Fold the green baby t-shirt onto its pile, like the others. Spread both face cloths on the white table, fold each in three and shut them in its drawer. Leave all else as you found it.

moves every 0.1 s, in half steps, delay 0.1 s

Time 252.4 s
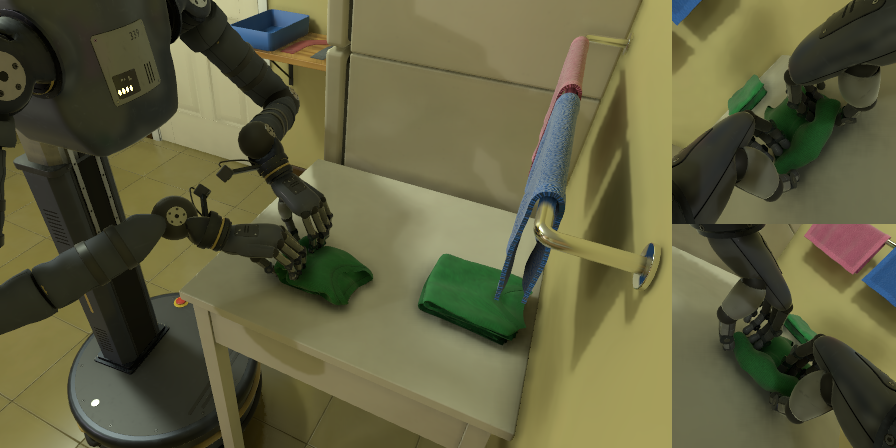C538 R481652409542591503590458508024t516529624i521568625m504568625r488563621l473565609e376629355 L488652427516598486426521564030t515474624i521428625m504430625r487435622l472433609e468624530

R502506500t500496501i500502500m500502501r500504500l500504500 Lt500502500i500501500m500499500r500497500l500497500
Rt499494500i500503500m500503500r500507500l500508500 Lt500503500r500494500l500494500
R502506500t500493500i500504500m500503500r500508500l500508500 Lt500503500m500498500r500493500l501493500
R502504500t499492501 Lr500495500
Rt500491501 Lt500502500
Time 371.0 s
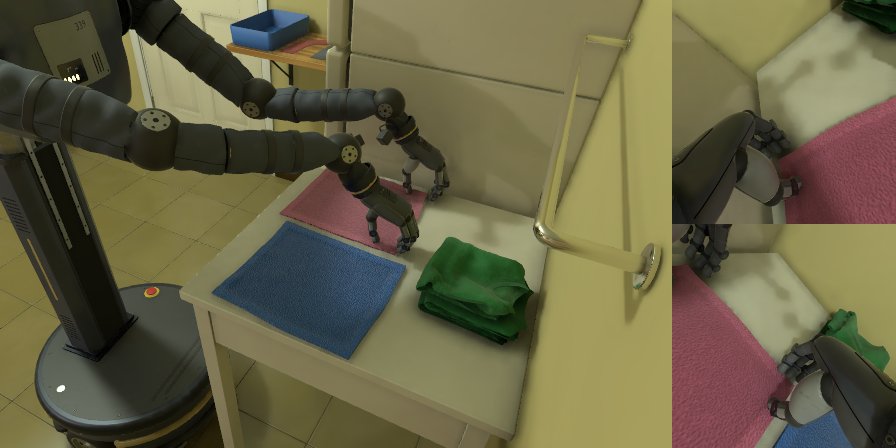C538 R531653433500600499599500486034t515522624i521571625m504571625r487572621l473574609e433588409 L555653477501600500405501532040t515482624i521428625m504426625r487427622l472426609e457613511

R498492500t500499500i500501500m500501500l500501500 L498492500t500499500i500501500m500499500r500503500l500502500
R498486500l500501500 L498486500t500493500i500504500m501500500r500505500l500505500
R496482500t500499500i500501500m500501500r500501500l500501500 L496484502t500498500i500501500r500502500l500502500
R494480502 L496478502t500499500i500498500m500501500r500497500l500497500
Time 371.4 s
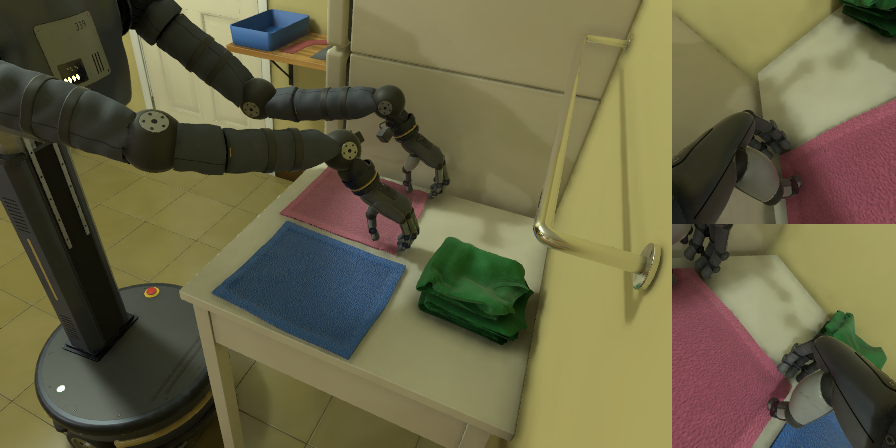C538 R531650433500600499599500486036t515521624i521573625m504572625r487573621l473575609e433587407 L555650477501600500405501532035t515478624i521430625m505426625r487431622l472429610e457613511

R494480502 L494480502
R496488500 L496486502
R498496500
hold
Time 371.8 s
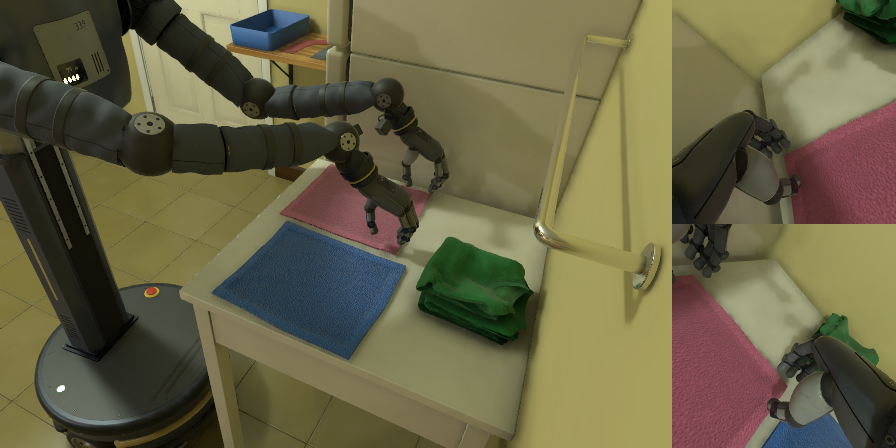C538 R530647433500600499599500486037t515521624i521573625m504573625r487574621l472575609e433587404 L554647478501600500405501532037t515479624i521427625m504427625r487427622l472425610e457613511

hold
R490500507502502500500e501496488 L490498505
R481500511502504500500t500501500r500499500e499500478 L479498511500500502500i500501500
R473500513500506500500t501500500i500499500m500499500 L469500516t500496500i500503500m500501500
R469500516500506500500i500501500m500501500l500499500 L465500516t500499500i500501500r500501499l500501500
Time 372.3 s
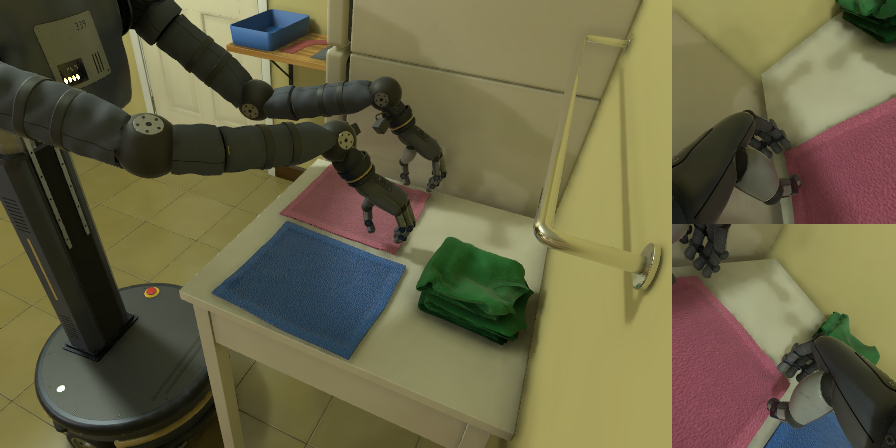C538 R527647435500600500599500484037t515521624i521573625m504573625r487573621l472575609e432587400 L551647479500600501405500532037t515479624i521427625m504427625r487427622l472425610e454616514

R469500518500506502500t500504500i500498500m500499500 L465500516500502502500t500497500i500502500
R469502518502506502500t499500500i500501500m500501500 L465502516t500501500i500499500
R471510516502506500500t500504500i500498500m500499500 L469508516498502500500
R475516511500504500500t500498500i500499500 L473516513498502500500
